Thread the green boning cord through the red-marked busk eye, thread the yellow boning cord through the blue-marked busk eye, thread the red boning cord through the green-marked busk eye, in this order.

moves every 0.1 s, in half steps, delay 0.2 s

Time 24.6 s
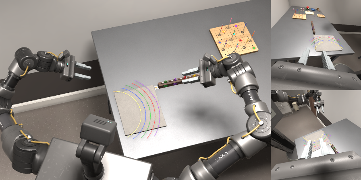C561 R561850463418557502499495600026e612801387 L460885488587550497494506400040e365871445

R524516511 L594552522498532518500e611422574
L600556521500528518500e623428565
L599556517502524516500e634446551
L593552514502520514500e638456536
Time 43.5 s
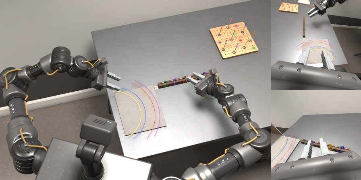C561 R573891492438545565572498570026e620838385 L489882472577563498498500400040e380858457

R495426480495456493500 L468598551501510506500
R495428478495456493500 L478598547501508504500
R493428481495456493500 L488590544501508504500
R493428481495456493500 L494574535
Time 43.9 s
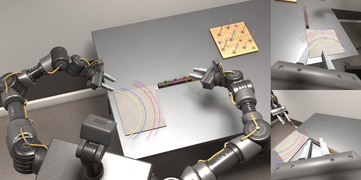C561 R573877488425550544549497587026e617827390 L483900482575566493491500400040e379864455

R493426481495456493500 L499554524500504502500
R493426479497458492500 L500530512
R493426479497458492500
R495426478495458493500
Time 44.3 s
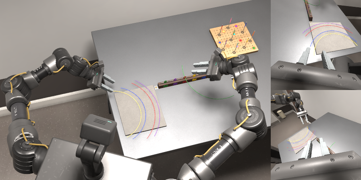C561 R572864484418554520523498597026e608816399 L482912487574567490487500401040e383867455

R495430480495460493500
R494442483497466494500
R494458487497476496500
R499476492498486498500
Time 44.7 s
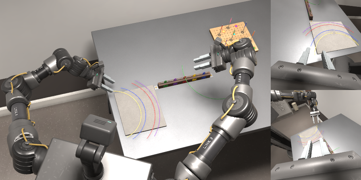C561 R571851481419558499498499600026e597809407 L482912487574567491488500401040e383867455

hold
L502500500
hold
hold
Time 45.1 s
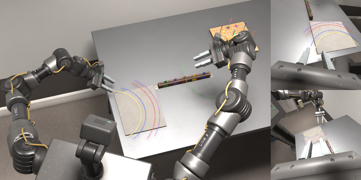C561 R571848480419559493492500600026e594808409 L482912487574567491488500401040e383867455

L512506498500502500473
L526514495500504500500
L535520493500506500500
R500500500 L536524495500506500500
